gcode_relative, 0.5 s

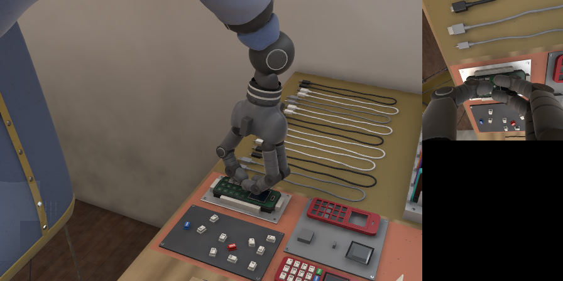R 502 259 24, -8 -10 -99, 96 -29 -5, 0, tips 0 -12 159, 15 11 161, -15 9 159. Camera 709 -463 573, -31 80 -52, 93 37 1

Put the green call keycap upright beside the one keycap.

G91 G1 X1.4 Y0.9 Z-0.3 A0.0 B0.0 C0.0 S0.2
M100 (thumb) 0.0 -2.1 0.4
M100 (index) 0.0 3.8 1.9
M100 (middle) 0.0 1.0 0.1
